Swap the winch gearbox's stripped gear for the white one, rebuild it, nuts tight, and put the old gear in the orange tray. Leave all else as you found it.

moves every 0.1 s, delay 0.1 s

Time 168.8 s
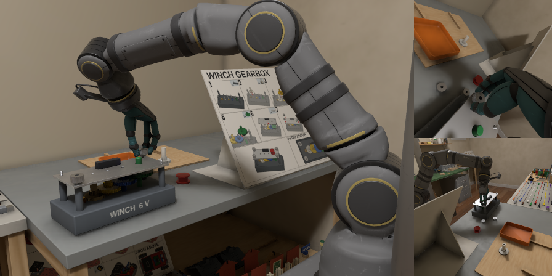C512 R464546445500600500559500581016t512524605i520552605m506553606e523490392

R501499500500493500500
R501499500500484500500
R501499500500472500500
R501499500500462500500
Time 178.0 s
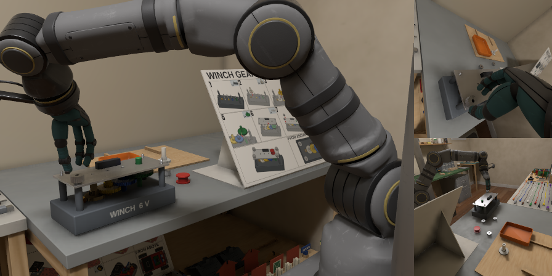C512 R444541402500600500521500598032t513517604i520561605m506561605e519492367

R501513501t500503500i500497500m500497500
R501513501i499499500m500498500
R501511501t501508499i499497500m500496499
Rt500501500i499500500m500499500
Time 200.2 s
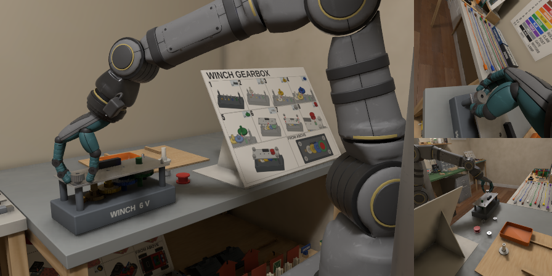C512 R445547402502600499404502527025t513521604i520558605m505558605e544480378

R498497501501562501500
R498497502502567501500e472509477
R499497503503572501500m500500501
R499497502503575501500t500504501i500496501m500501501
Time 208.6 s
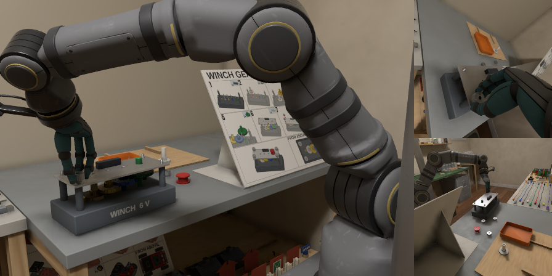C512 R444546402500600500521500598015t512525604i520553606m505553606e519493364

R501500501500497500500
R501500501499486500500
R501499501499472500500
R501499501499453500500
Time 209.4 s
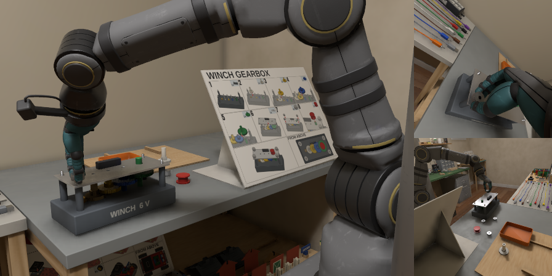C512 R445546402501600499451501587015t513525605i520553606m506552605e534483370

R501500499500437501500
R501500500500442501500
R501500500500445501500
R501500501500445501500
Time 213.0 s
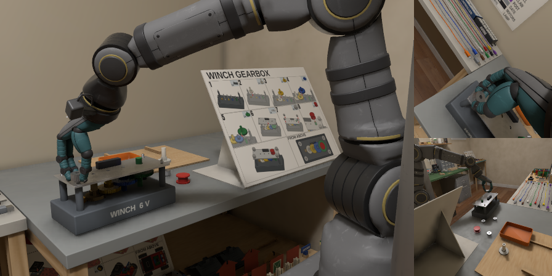C512 R445546402501600500410501543014t513526604i521553605m504553605e544480377

R501499501500445501500
R500499501499442501500
R500499500499435501500
R500499500498429501500
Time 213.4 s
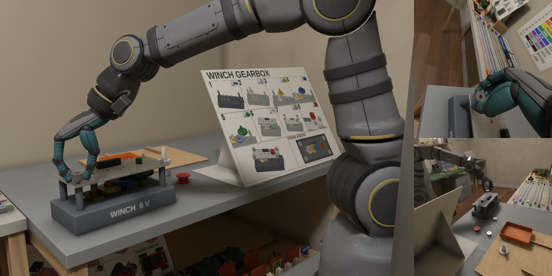C512 R445546402502600501400502491014t513526604i521554605m505553606e542480380

R500499499498425501500t500512496m500491496e448524520
R500499500498430501500
R501499500498442501500
R501499500498474500500t500507499i499496499m500496499
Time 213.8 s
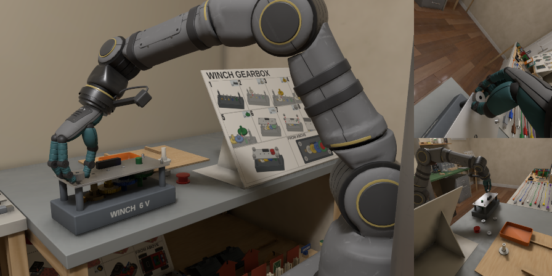C512 R444546402500600501436501424015t512525604i520552605m504552605e528486385

R501500500499514500500t500501500i500501500m500501500
R501500500499548500500t501500500i500502500m500502500
R502499500500567500500t501500499i500503500m500503500
R502499501500571500500t501499499i500503500m500503500
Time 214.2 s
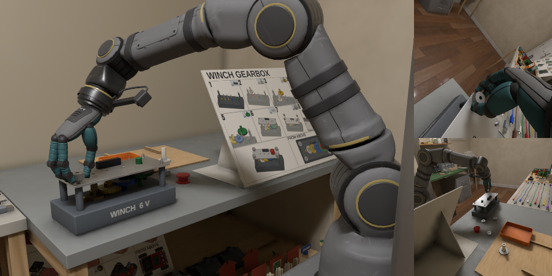C512 R444546402501600500420501440019t512523604i521555605m504554605e531485384

R501499501500567500500t501497500i500504500m500503500
R501499501500563501500t500496500m500504500
R500499501500559502500t500498500
R499498500501556502500i500501500
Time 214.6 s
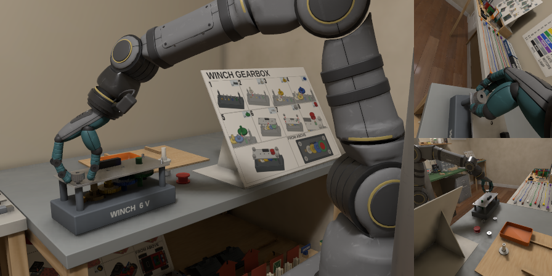C512 R445546402503600500400503507026t513520604i521558605m504559605e543480379

R498498500501556502500i500501500
R498497500501560502500
R498497501502565502500t500499501m501500500e478506479
R498497502502571501500
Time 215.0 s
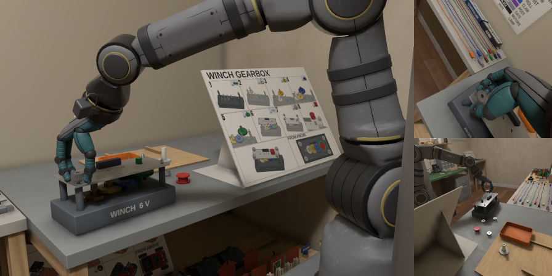C512 R445546402502600498424503565026t513520604i521559605m505559605e542481376

R498497502503574501500t500501501i499497500m501497500
R499497502503576501500t500505500i499495500m500495500
R500498501503573500500t500506500i500495500m500494500
R500500500502553500500t500506500i500495500m500494500
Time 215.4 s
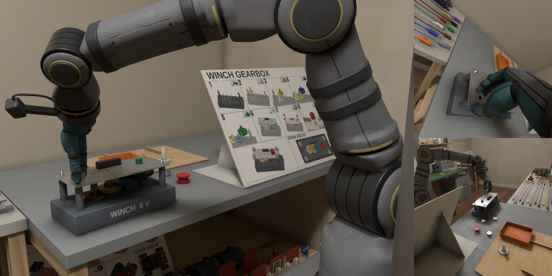C512 R445545402500600499495501600019t513523605i520555605m505555606e526488366

R501501499501531500500t500500499i500495500m500494500
Rt500502499i500499499m500499499
R501500500t501509498i499497499m500496498
Rt502515496i499494498m500494497
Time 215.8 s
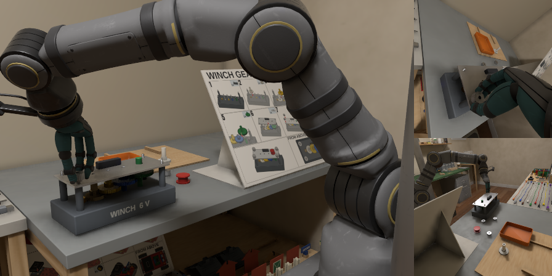C512 R445546402500600500521500598017t512523604i520554605m505553606e520492364

Rt502512497
R500499501500494500500
R500499502500483500500
R500499502500468500500
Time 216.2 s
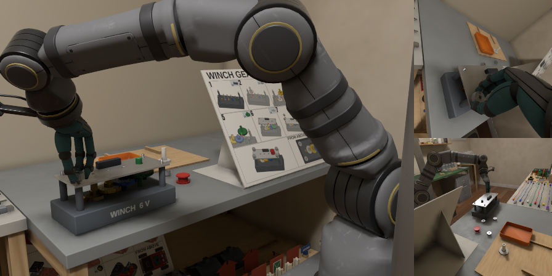C512 R445546402500600500516500599015t513525604i521554605m506553606e521492364

R500499502500451500500
R500499501500439500500
R500500501500431500500t500513496
R500500500500431500500t498513496
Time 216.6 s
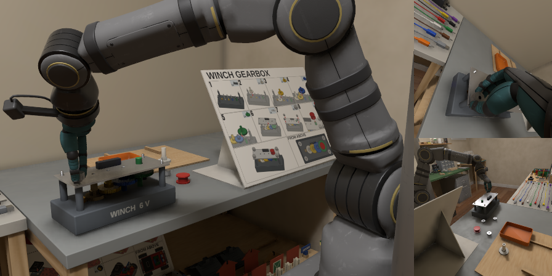C512 R444546402501600500458500591015t517525605i520553605m505552605e534483370

R501500500500434501500t495514496i499494498
R501499500499439501500t494514495i499493497m500494497
R501499501500447501500t493514495i498492497m500492496
R501498502500461501500t495509497i499495498m500493497
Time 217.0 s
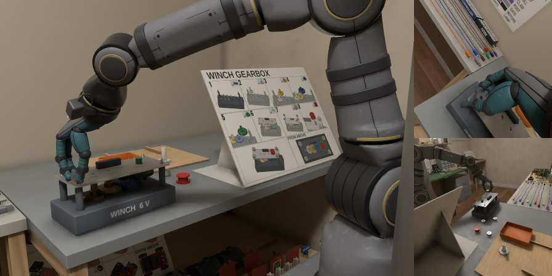C512 R444546402501600500413501549013t518528604i521552605m505554605e542480376

R501499503500491501500t498501500i500499500m500497499
R501499502499521500500t499498501i501502501m500499500
R501499502499545500500t498497501i500502501m500501500
R501499502500559500500t499497500i500503500m500501500
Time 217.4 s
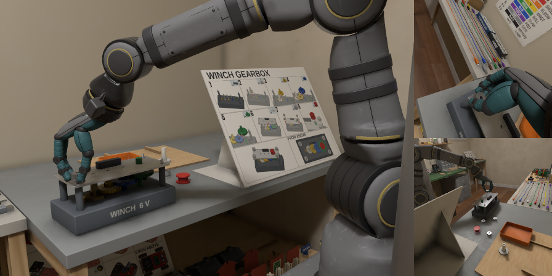C512 R445546402501600499412501547016t519526605i521554606m505556606e543480377

R500499502501567501500t499497500i500503500m500501500e469510474
R500498502502571501500t499496500i500504500m500504499
R500498501502573501500t494504500i499499500m500498499
R500498501502573500500i499499500m500499500
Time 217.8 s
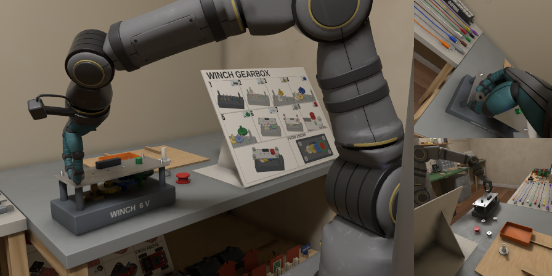C512 R445546402500600499458501591023t518523605i521558606m505558605e536482372

R500500500501561500500t496501500m500499500
R500500500501540499500t499505498i500498499m500499499
R501501500t501511496i499495498m500497498
Rt502516495i499493498m500494498
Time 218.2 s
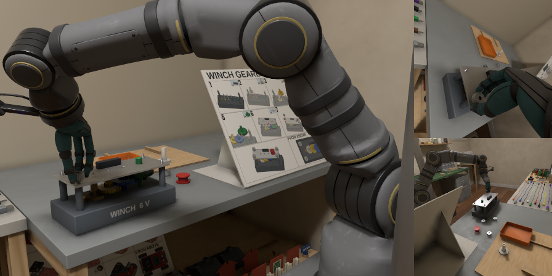C512 R444545402500600500519500598018t512525604i520554605m505555604e520492364

R501500501t502515495
R501499501500501500500i499494499
Ri499493498m499495498
R501500502500499500500t502514496
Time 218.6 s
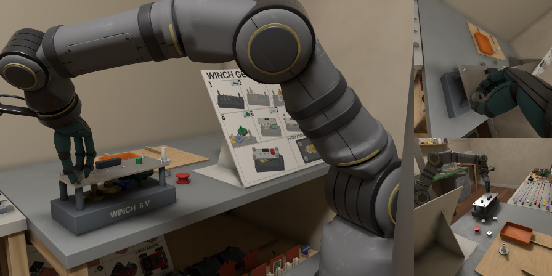C512 R444546402500600500521500598016t512526604i520554605m506554604e519493364

R501500502500493500500
R501499502500485500500
R501499502499473500500
R501499502499462500500
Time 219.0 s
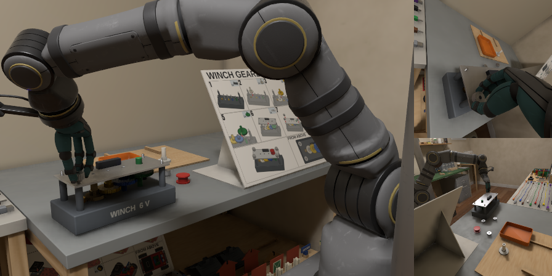C512 R444546402500600500512500599015t512525604i520554605m505553604e521492364

R500499502500455500500
R500499501500452500500t499516495m501498499
R500499501500451500500
R501499501500451500500
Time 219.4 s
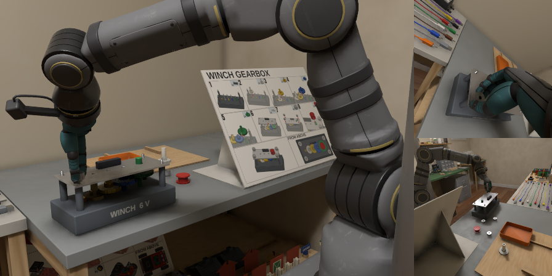C512 R444545402501600500460500591015t516526604i520553604m505553604e534483370

R501499502500451501500t495514495m500496499
R502499502500451501500
R502500502500451500500t492513495
R502499503500451500500
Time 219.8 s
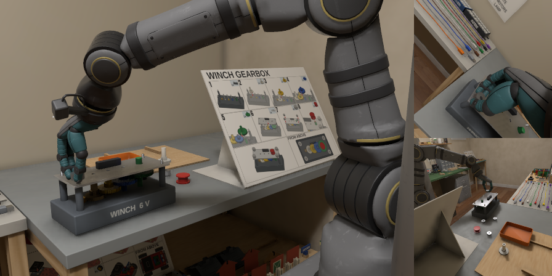C512 R444546402501600500423501563013t518528604i520553604m505554604e541481375

R502499503500452500500
R501499504500452501500t490511496m500493498
R501499503499451501500
R500498503499452502500
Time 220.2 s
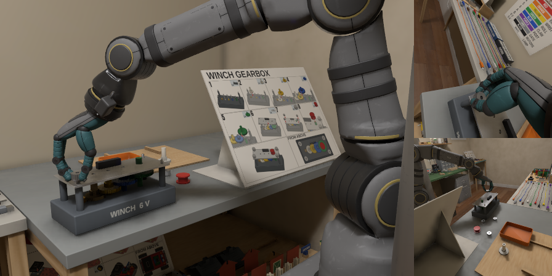C512 R445546402502600500401502516014t516528604i520554605m505555605e544480378

R499498502499460502500
R499498500499470502500
R499499499499478501500t500508497i499492498m501497498
R500499499499482501500t503509497i499491498
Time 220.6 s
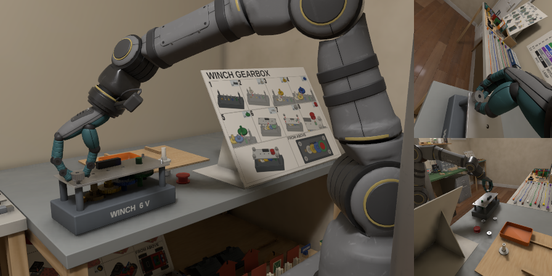C512 R445545403500600500403500475012t506529603i520555605m505552604e539481381

R501499498500483500500t505510497m500498498
R501499498500481500500m500498499
R501499498500473500500t504512497i499490497m500496499
R501499498499465500500e474512508
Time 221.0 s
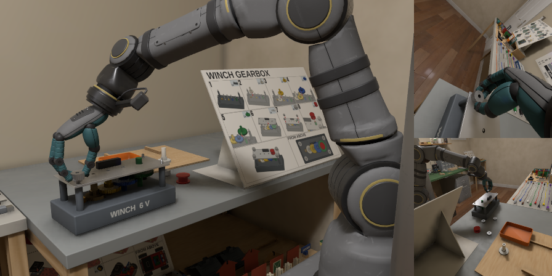C512 R444545403500600501412500453013t508528603i520555605m505552604e535483383

R501499498499466500500
R501499498499472500500
R502499499500479500500t504513496m500498499
R502499499500482499500
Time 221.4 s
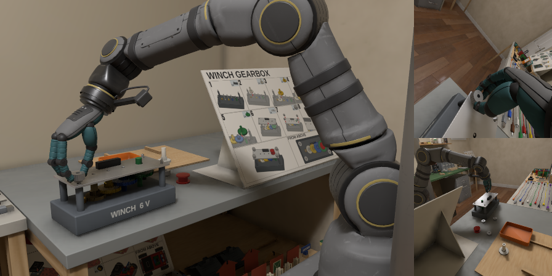C512 R444545403500600500432500427012t509528604i520555605m505550604e527487385

R502499499500483499500
R502500499500483499500
R502499499500481500500
R502499499499480500500
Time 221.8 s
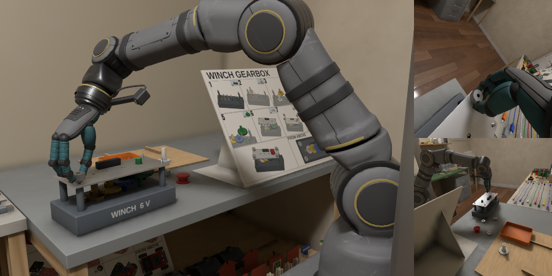C512 R444545403500600500447500415012t511528604i520555605m505550603e523489387

R502499500499484500500
R502498500i498488496
R502497500
R502496500m500500501
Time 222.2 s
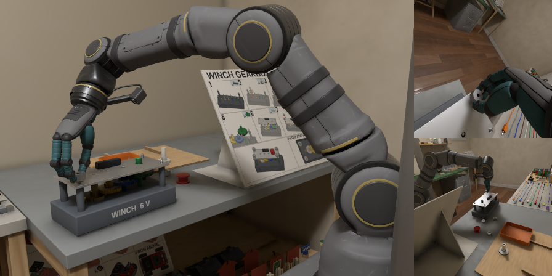C512 R444545403500600500459499409012t511528604i520556605m505550603e520492389

hold
hold
hold
Rt504507498i499490497m500501500
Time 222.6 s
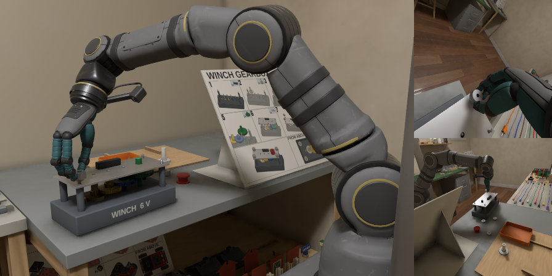C512 R444544402500600500459499409012t509529604i520555605m505550604e520492389

hold
hold
R502495501t504503500i499494499m500501500
R504490504500501500500
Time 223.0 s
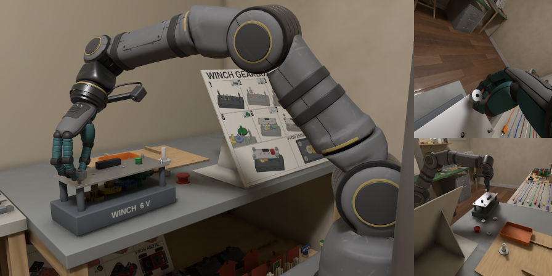C512 R444544402500600500459500409013t510528604i521555605m505551604e520492389

R511483513500506500500t503504499
R519480523500512500500t502507498i499493498m500499500
R529480535500522500500
R536483544500532500500
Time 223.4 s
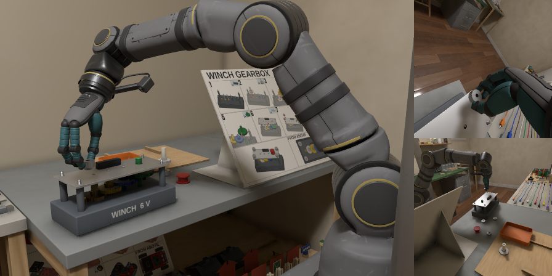C512 R449539408500600500449500414014t512526604i521555606m505551604e525489390

R541488550500539500500
R544493553500542500500t502508498i498492498m500499500
R545499554500543499500t502510497i498491497m500498499
R545504554500543499500t502512497i498490497
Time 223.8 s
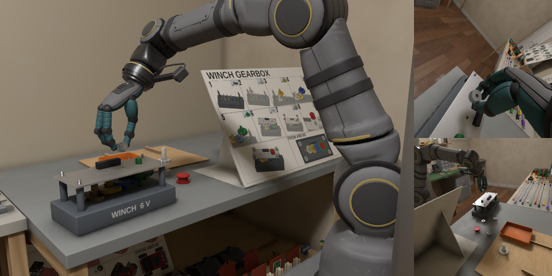C512 R460536422500600500421500439014t512526604i520555606m505550604e535484388

R544510554500543499500t503513497i498489497m500497499
R543516552500543500500t503514496
R541524550501543500500t504514495i498488496m500498499
R537533545501542500500t504515495i498485495m500497499
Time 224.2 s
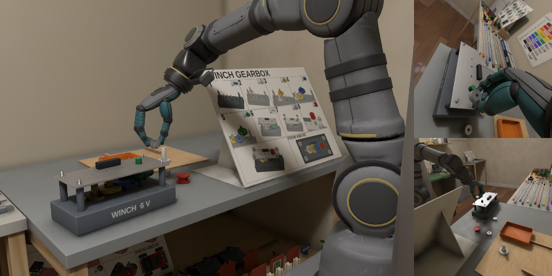C512 R474539439500600499402500482011t511528604i520555606m505548603e545480387

R530543536501536500500
R522551526500528500500
R513554516500517500500
R506553508
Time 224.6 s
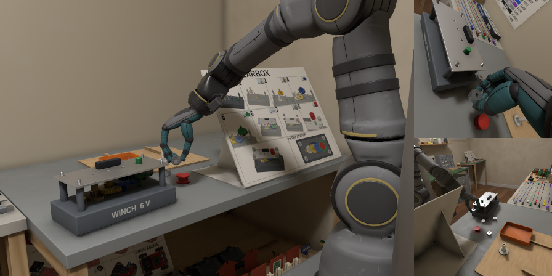C512 R483553451500600499402500521009t511529604i521555606m505546603e549480386

R502543503501503499500m500501500
R501532501t503511497i498489497
R500518500t501504499i499496499m500499500
R500509500500500500500t500499500i500501500m500499500
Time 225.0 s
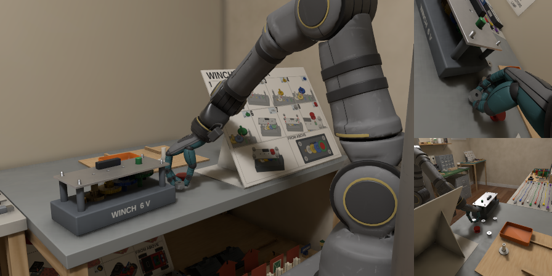C512 R484567452500600500403500525010t511528604i521555606m505546603e544481389

Rt500499500i500501500m500501500
Rt500498500i500502500m500503500
Rt500498500i500502500m500504500
Rt501494500i500505500m500507501
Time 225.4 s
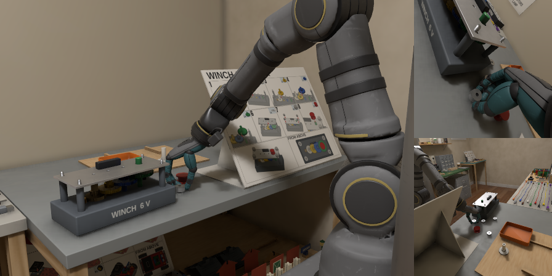C512 R484568452500600500403500525014t511526604i521557606m505548603e543481390

Rt501491500i499506499m500511502
Ri499503499m500510502
Rm500507501
Rt501498500
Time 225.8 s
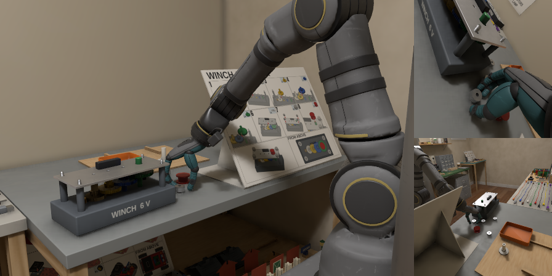C512 R484568452500600500403500525031t512518604i520562605m505560605e543481390

hold
hold
Rm500501500
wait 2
R501494500t500504500i500496500m500496500
R501487500t500505499i500498500m500499500
R499472500500501500500t500502500
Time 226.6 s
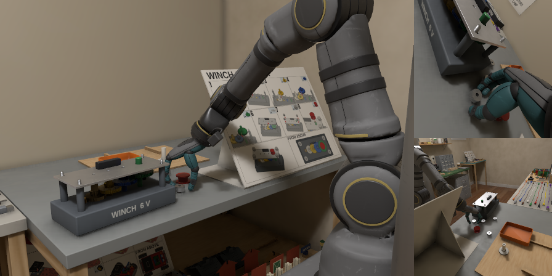C512 R484567452500600500403500525029t513519604i520560605m505560605e544481389

R497459498500504500500t500502500i500499500m500499500
R488448492500510500500t501507498i500496499m500496499
R478444485500516500500t500499500i500500501m500501500
R465450475500521500500t500505499i500498500m500498500
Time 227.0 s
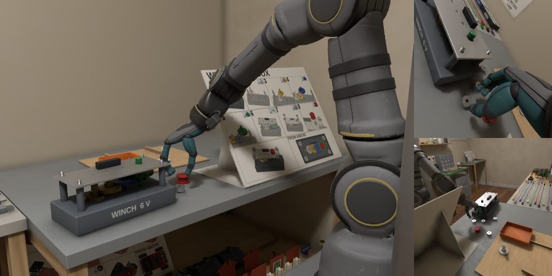C512 R482555450500600500405500531022t513524603i520557605m505558604e551479385

R455459468500523500500t499497501i500500501m500500501
R446472462500525501500t500502500i500497499m500498500
R443482460500525501500t500497501i500501500m500500501
R445491461500523501500i500501500
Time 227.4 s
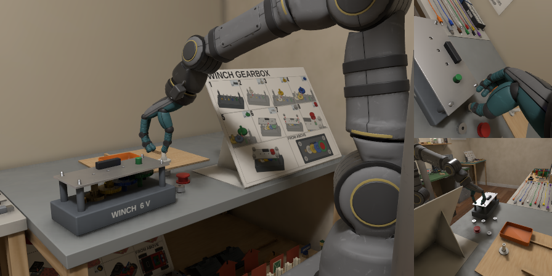C512 R468542440501600500415501553021t513523604i520556605m505557605e552479382

R450497465501519501500i500501500
R462500473501513501500
R473502482
R486502490
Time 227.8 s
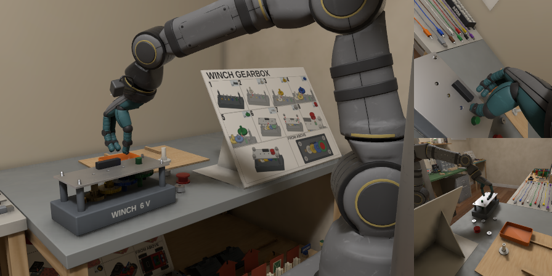C512 R454541430501600500427500568024t513521604i520557605m505558606e545480382

R493501496
hold
hold
hold
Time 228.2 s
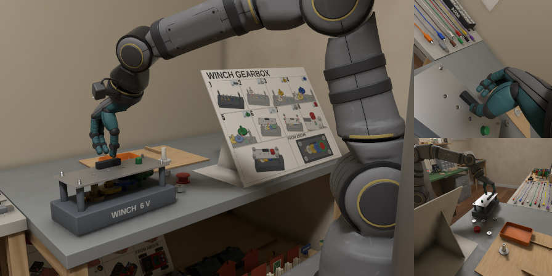C512 R450541427500600500429500570024t513521604i520557605m505558606e543480382

hold
R501502501
R501506501
R501510501
R501513501t500503500i500498500m500496499
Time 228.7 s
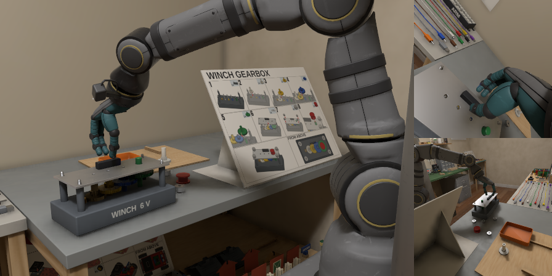C512 R451542427500600500428500570024t513521604i520557605m505558606e543480382

R501512501i500499500m500498499
R501510501t501511497i499496499m500494498
Rt500502500i500497500m500498500
Rt500507498i500497499m500497499
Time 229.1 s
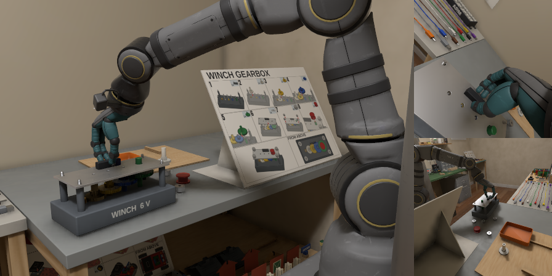C512 R451546427500600500428500570013t513528603i519554605m505553604e542481382

R500501500t501515495i499493498m500493497
Rt502518493i499492497m500491496
Rt502519492i499492498m499492497
Rt502519491i499492497m499491496
Rt502520491i499491497m499490496
hold
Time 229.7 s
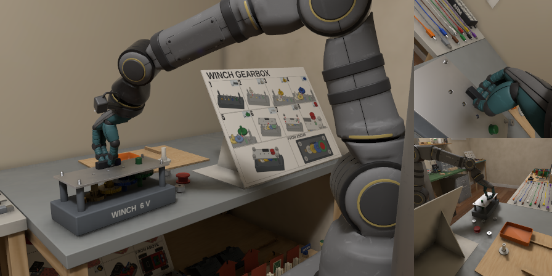C512 R451547427500600500428500570007t513531603i519550604m505550604e542481382

Rt503520491
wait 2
R500495501
R500489501
R500479502
R499472503
R493473508
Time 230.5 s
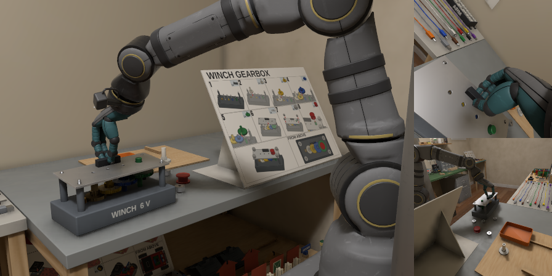C512 R451543427500600500428500570007t513530603i520550604m505550604e543480382

R485479516499501500500e482505501
R475491528
R465501537t501523490i499493498
R458514540500501500500
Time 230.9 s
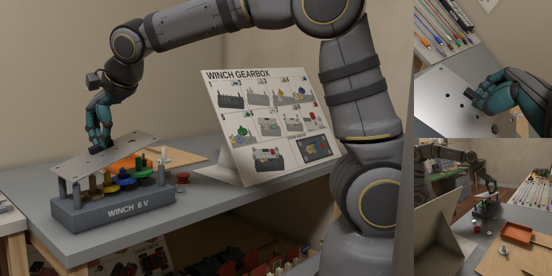C512 R445537432500600500429500570007t515530603i520550604m505549603e535483383

R455522541
R456529541
R457534541t500521490i498491497
R459540539500501501500
